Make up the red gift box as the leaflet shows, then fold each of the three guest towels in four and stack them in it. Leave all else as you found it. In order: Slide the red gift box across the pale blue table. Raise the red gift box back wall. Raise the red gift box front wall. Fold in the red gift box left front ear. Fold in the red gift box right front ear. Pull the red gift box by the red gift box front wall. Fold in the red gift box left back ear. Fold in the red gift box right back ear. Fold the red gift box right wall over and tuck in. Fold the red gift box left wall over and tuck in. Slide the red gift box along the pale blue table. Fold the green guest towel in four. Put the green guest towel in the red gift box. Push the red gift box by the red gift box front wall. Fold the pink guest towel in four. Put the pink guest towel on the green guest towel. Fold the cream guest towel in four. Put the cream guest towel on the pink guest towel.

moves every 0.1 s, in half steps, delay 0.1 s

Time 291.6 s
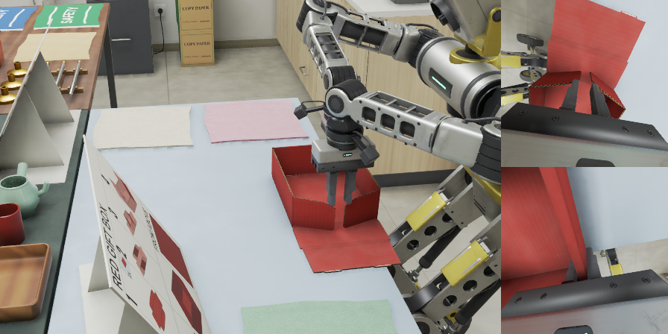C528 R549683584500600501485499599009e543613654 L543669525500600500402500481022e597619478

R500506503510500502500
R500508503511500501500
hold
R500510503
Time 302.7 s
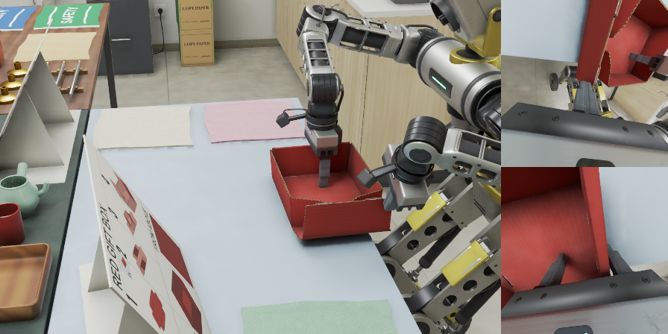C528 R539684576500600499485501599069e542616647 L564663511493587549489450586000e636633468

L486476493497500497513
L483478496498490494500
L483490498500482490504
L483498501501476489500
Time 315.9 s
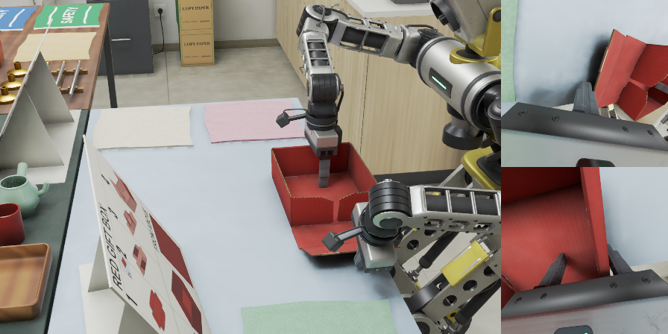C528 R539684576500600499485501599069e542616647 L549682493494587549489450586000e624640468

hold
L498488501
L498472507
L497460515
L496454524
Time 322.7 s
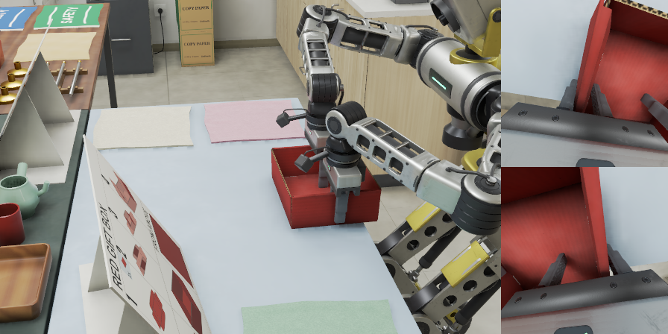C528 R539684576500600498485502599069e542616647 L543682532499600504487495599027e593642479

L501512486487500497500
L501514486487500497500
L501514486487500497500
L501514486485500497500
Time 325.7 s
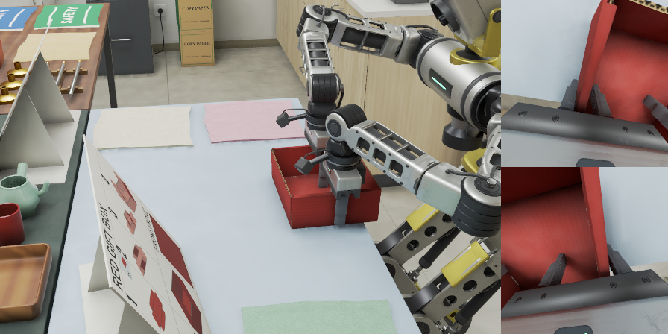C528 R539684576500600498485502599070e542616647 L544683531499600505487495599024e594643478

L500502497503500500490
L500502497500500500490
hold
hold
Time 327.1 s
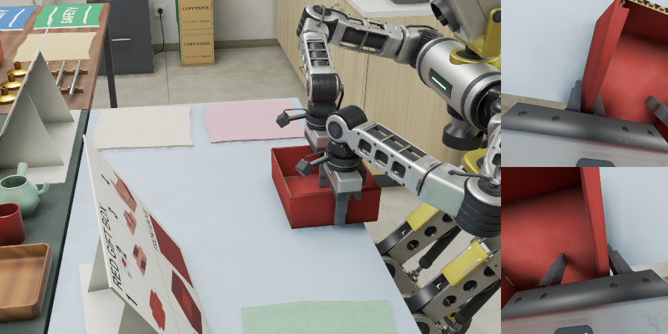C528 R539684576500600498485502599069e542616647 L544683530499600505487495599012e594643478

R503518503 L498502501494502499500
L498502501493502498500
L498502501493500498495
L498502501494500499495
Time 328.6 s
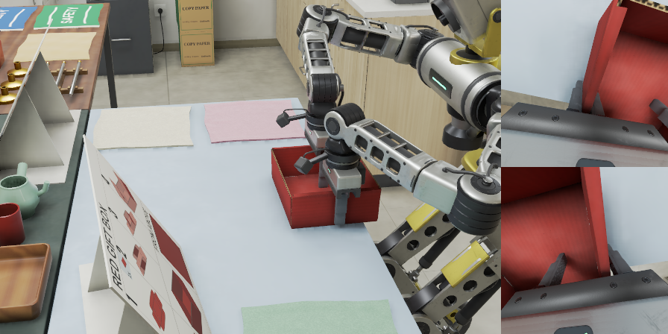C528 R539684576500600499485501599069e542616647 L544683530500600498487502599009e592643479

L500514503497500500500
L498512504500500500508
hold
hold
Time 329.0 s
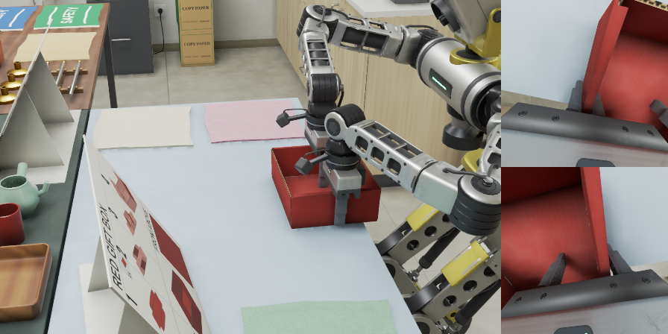C528 R539684576500600499485501599069e542616647 L544684530499600498487502599010e592643479

L500510503
hold
hold
L500508503
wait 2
R501512502 L500506503499500498512
R503506503507500499496 L500504503499500498518
R505498506 L500500503500500497500
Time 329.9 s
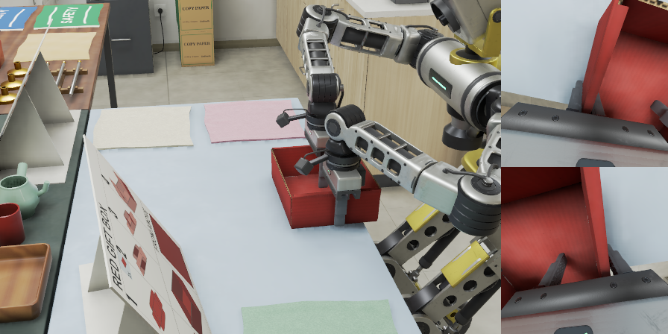C528 R539684576500600499485501599070e542616647 L544684530500600498486502599027e592643479

R509492508506500501494 L498494501503500497500
R515490511506500501494 L499478498
R521494516503500500494 L500460497e497476500
R522498518500502500494 L501440502e496458498
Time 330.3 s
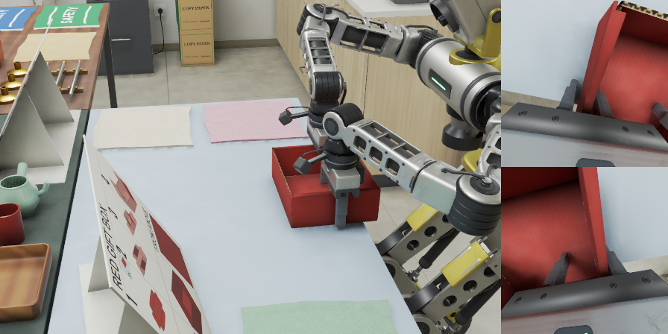C528 R542683578500600502485498599057e543614648 L544679530501600500487501599028e592641479

R522500518500500500494e500496510 L498426501500500500504e494444502
R524500519500500500494e501492514 L500424497500498500500e497438503
R521500519500500500494 L502432493500494500508e506440501
R517500517500500500494 L506456479500482500500
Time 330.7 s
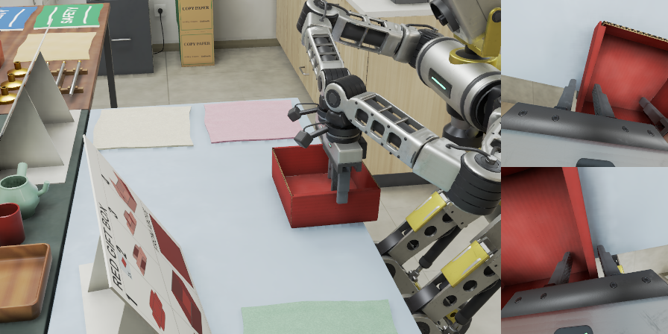C528 R547683582500600502486498599045e543613652 L544664529501600499485501599040e592628479

R512500511500500500494 L509480467500472500508
R507500505500500500494 L512494461500468500500
R503502503502500499494 L512496459500466500508
R501502502502500499494 L512496459500466500500
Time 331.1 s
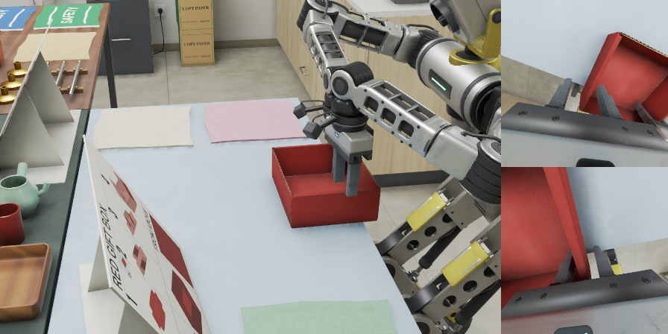C528 R549682584500600502486498599033e543612653 L546661522501600500465501594056e598627476

R500502500500500500494 L511496460498466501508
R500500500500500500494 L511498460498466501500
R500500500500500500494 L512498459499466498508
R500500500500500500494 L512496459499466498500
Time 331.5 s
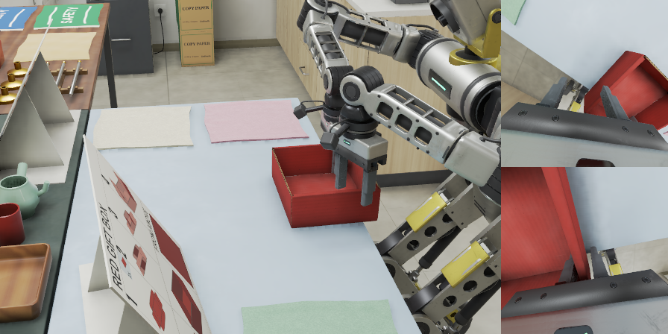C528 R549683584500600503486498599021e543612653 L548660513500600499442501582072e604628473

R500500500500500500494 L512496459500468500507
R500500500500500500494 L513500456500468500500
R500500500500500500495 L513504453500466500506
R500502500500500500496 L515510449500466500500
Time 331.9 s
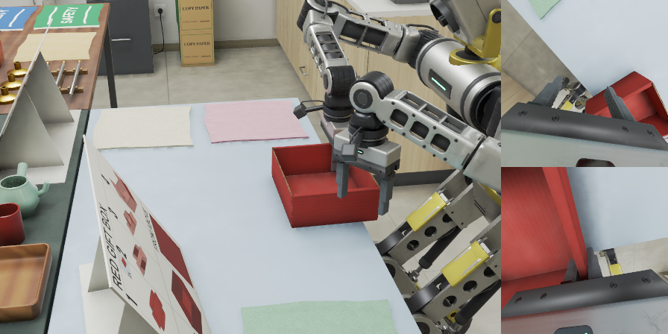C528 R549682584500600502486498599010e543612653 L551659503501600500422501562085e611629471

L517516445498466501505e544500490
R501502502 L517518445498468501500e542502491
R501502502503500500497 L517516445500468500506
L517518442500466500500
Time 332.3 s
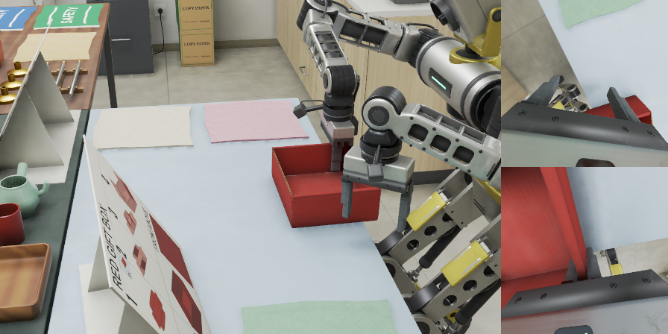C528 R549682584500600501486499599009e543612653 L555662492500600499410501544096e620630469

L517518442500466500505
L515516443500466500500
L515516443500466500506
L515518443498468501500
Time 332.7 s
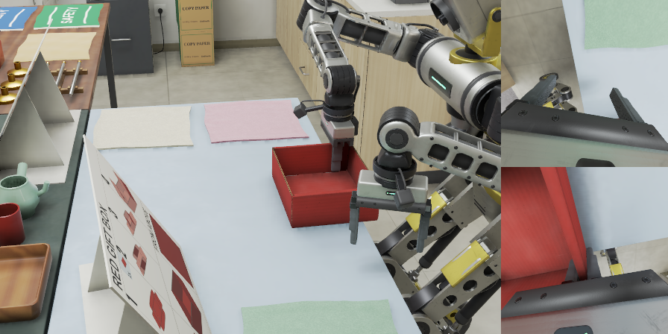C528 R549682584500600501486499599009e543612654 L559667478501600500401501516107e627632468

L515516446497468500503
L513512456499474498500
L510510468500482500500
L504506483500490500500
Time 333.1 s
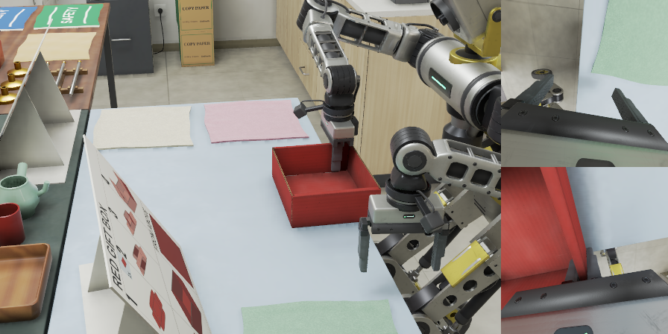C528 R549682584500600501486499599009e543612654 L561669469501600499400501497110e631632468

hold
hold
hold
hold
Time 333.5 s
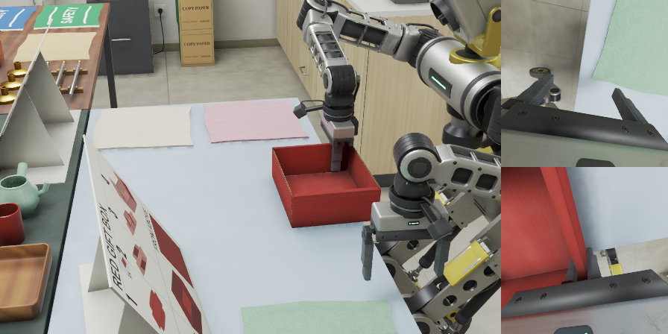C528 R549682584500600501486499599009e543612654 L561670468501600499400501494110e631633468

hold
L501498502
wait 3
R500496500
R498490501
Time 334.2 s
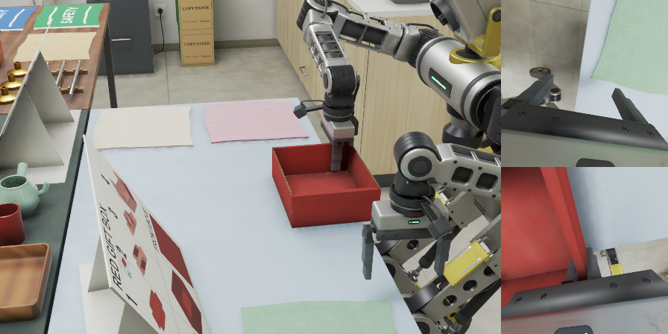C528 R549682584500600501486499599009e543612653 L562669468501600499400501495110e631633468

R492490499
R480494498
R463498497
R449500495
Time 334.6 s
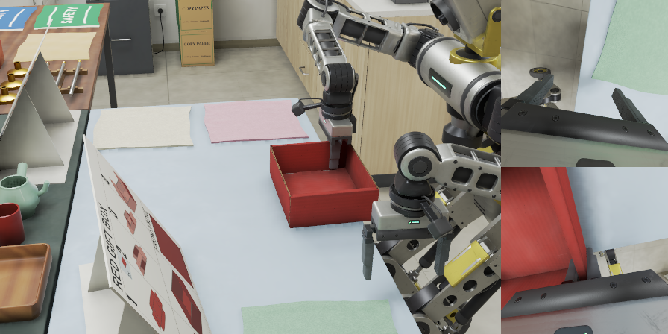C528 R545681584500600503486497599009e543612653 L562669468501600499400501495110e631633468

R441500494
R439500496
R441500497
R442500496
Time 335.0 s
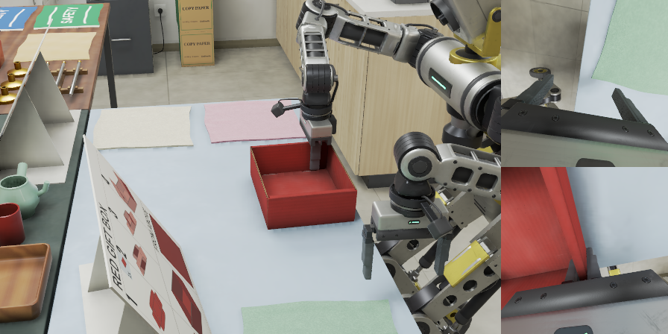C528 R533681583500600503486498599009e542615652 L562669468501600499400501495110e631632468

R441500494
R441500494
R441500494
R442500496
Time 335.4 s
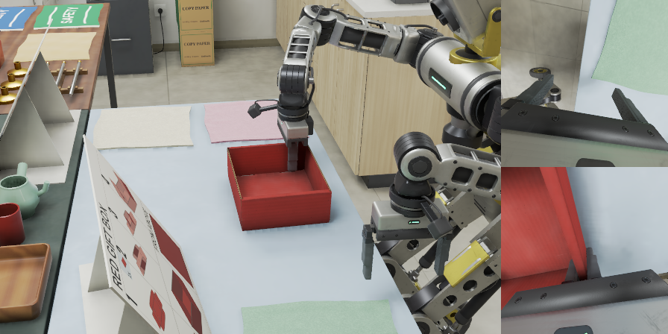C528 R520681582500600503486498599009e542618648 L562669468501600499400501495110e631632468

R442498496
R444498495
R454500494
R466500497
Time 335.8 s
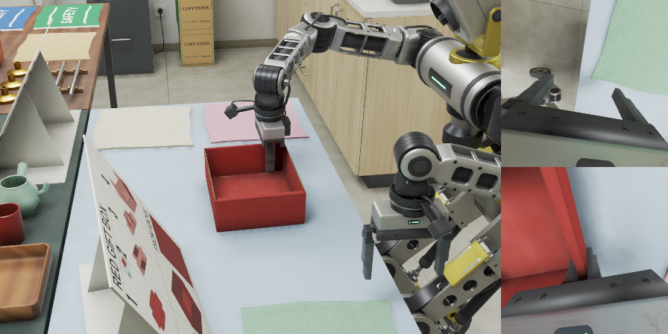C528 R508681581500600503486497599009e542621642 L562669468501600499400501495110e631633468

R482500500
hold
hold
hold
B508500500
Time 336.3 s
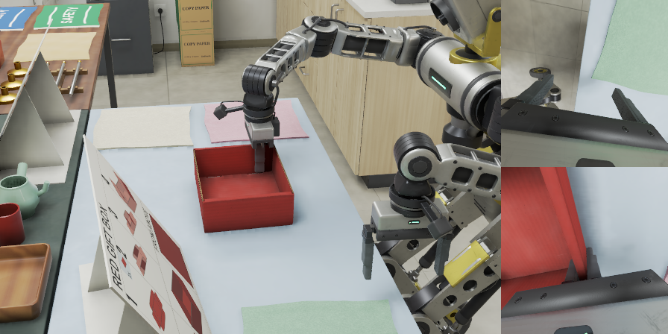C528 R505681581500600503486497599009e542621641 L562670468501600499400501495110e631633468

B522500500
L497502500500500500500 B538500500
B549500501
B555500501
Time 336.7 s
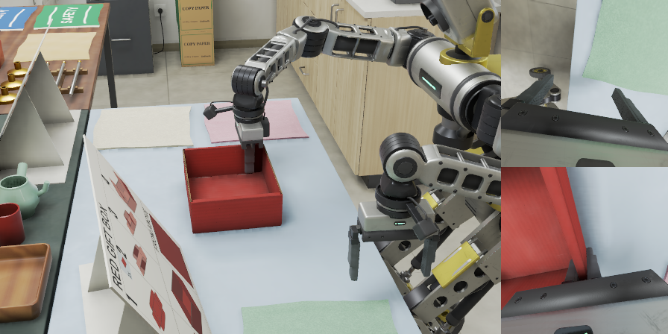C528 R491681579500600503486497599009e528621639 L548669466501600499400501494110e617633466

B555500501
B550500500
B540500500
B526500500
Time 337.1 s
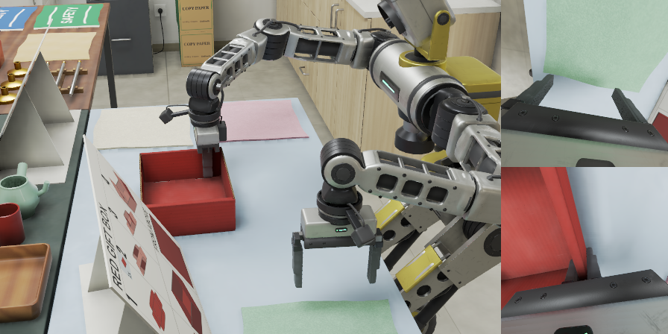C528 R469681575500600503486497599009e506621635 L526670462501600499400501494110e596633463

hold
hold
hold
hold
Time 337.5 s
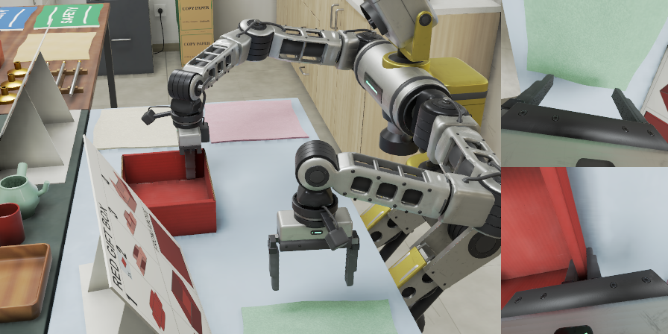C528 R467681575500600503486497599009e504621635 L524669462501600499400501494110e593633462

hold
hold
R497502500
R496506498
R494508499497500500500
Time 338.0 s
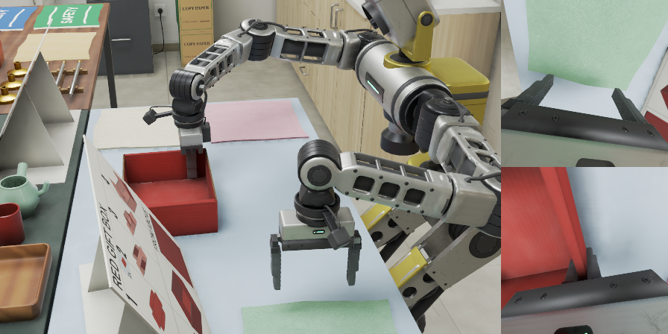C528 R466681575500600503486497599009e504621635 L524669462501600499400501494110e593633462

R496508501
hold
hold
hold
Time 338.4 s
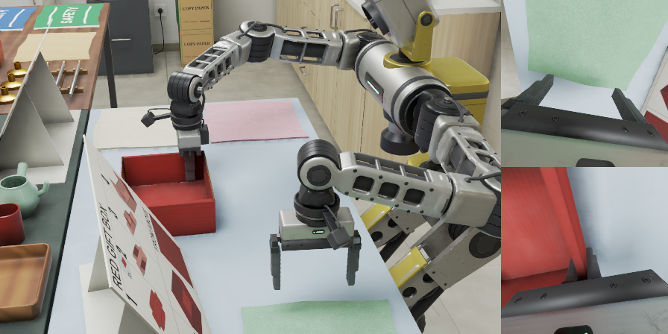C528 R466682575500600501485499599009e503622635 L524670462501600499400501494110e593633462

R500500500500500500524
hold
hold
hold
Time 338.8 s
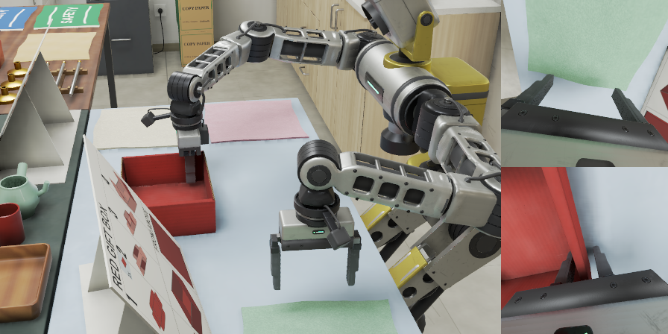C528 R466682575500600501485499599033e503622635 L524670462501600499400501494110e593633462

R500490500
R500476500
R500456500
R500436500
R500426500
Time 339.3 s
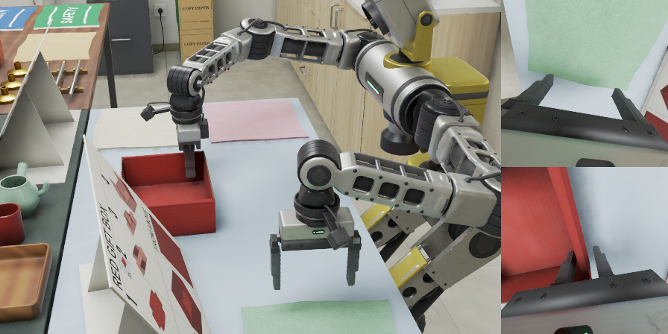C528 R466675575500600501485499599033e504618635 L524670462501600499400501494110e593633462

R500426500497500500500
R504440507497506500500
R507462518500516500500
R512482527500526500500
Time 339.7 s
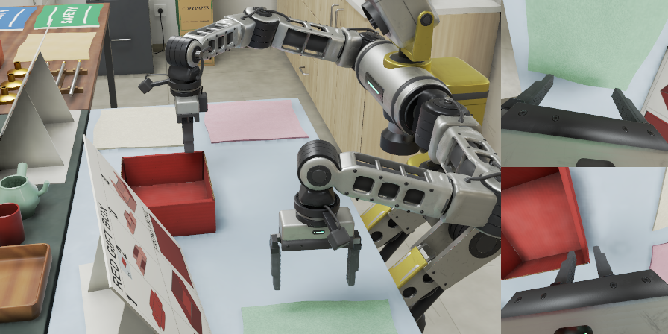C528 R466660577500600500491500600033e506612637 L524670462501600499400501494110e593633462

R513492531500530500500
R512496534500530500500
R514498533500530500500
R514498533500532500503
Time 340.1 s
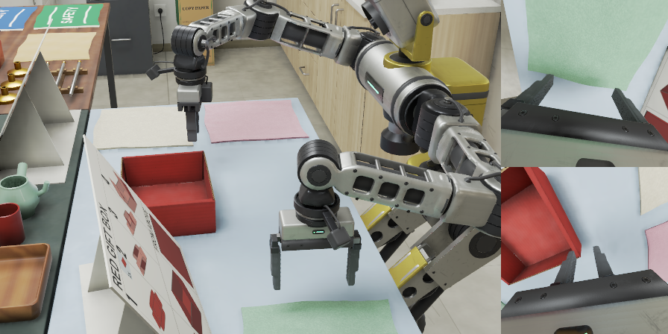C528 R469659583500600500511500599033e506610646 L524670462501600499400501494110e593633462

R515498534502532499500
R515498534502530499500
R514498533500530500500
R514500533500530500500e509486536
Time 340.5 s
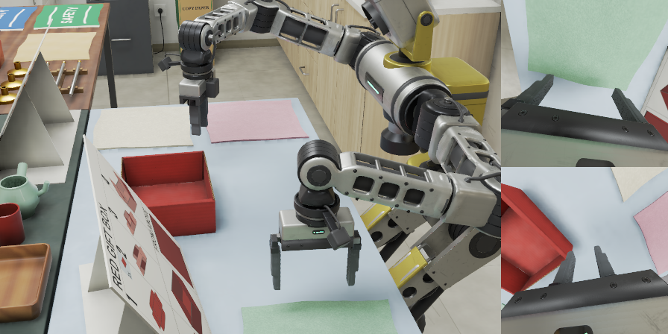C528 R472659590500600500534500594036e506608654 L524670462501600499400501494110e593633462

R514502533499530498500
R516504531497532497500
R516506531497532497500
R516506531499530498500
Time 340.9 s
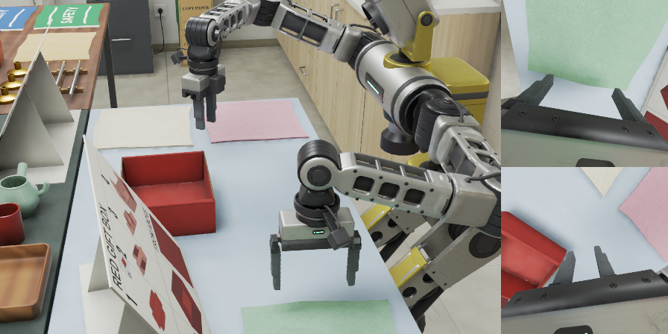C528 R476660598501600499558501582036e508607662 L524670462501600499400501494110e593633462

R516506531497530500500
R516508531496530498500
R514508530497530497500
R514506530497530497503
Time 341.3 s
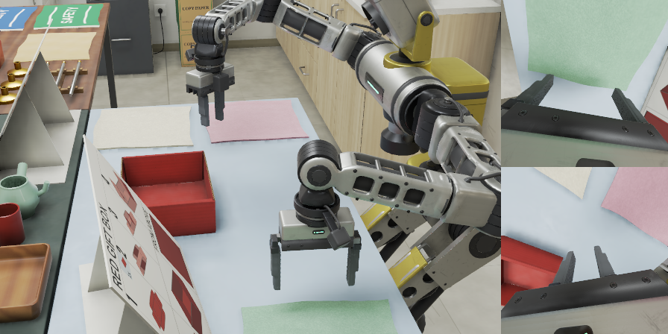C528 R479661604501600496573502568036e511607671 L524669462501600499400501494110e593633462

R516506531497532497500
R516508531497532497500
R514508530497530497500
R514506530497530497500
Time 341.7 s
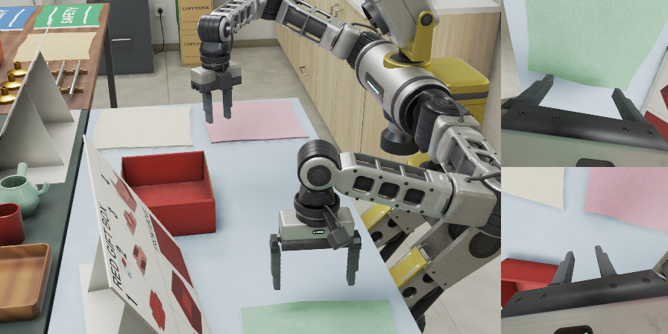C528 R482663610502600494587501549039e514608679 L524670462501600499400501494110e593633462

R516506531499530498500e521498535
R516506531497530500500e521500535
R516506528496530498500e521502535
R515506527497528497500
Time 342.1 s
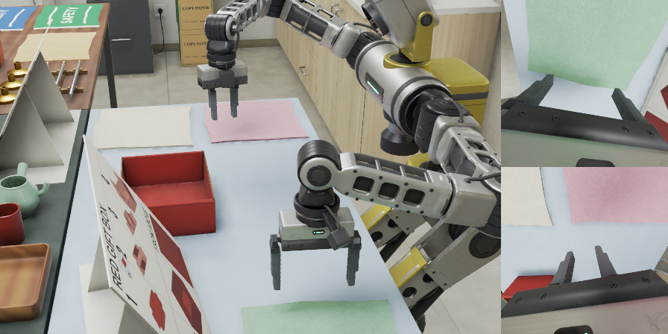C528 R486664617501600491596501528039e519608687 L524669462501600499400501494110e593632462

R509506521499522498500
R505504512499512498500
R502502506
hold
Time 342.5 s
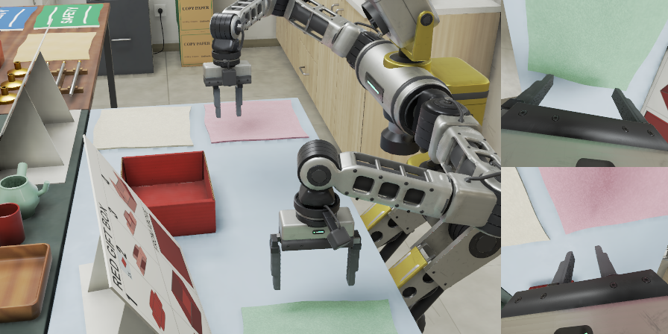C528 R487665621502599489599500515039e521609690 L524670462501600499400501494110e593632462

hold
hold
L502508499
L502518499
L504530499
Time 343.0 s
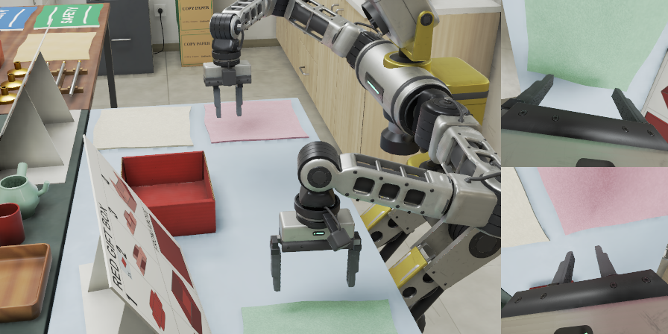C528 R487665621502599489599500515039e521609690 L524672462501600499400501494110e594633462

L504536499
L506540498501500502500
L506538498
L506530498
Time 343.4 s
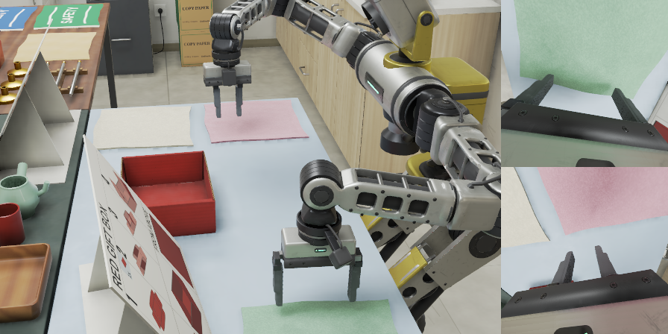C528 R487665621502599489599500515039e521609690 L525680462500600500400500494110e597634463

L504522499
L502512499
hold
hold
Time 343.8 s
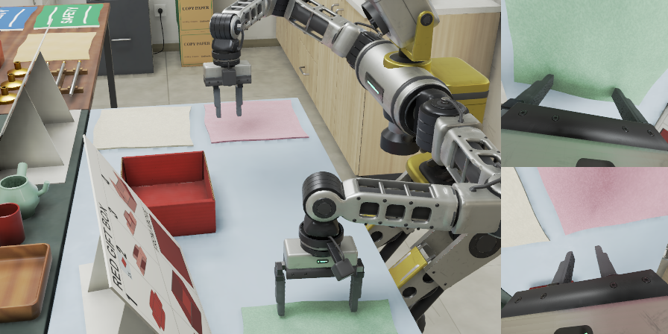C528 R487665621502599489599500515039e521609690 L526683461500600500400500494110e598634463

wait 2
L500502500
hold
L500502500
L500502500
L500504500
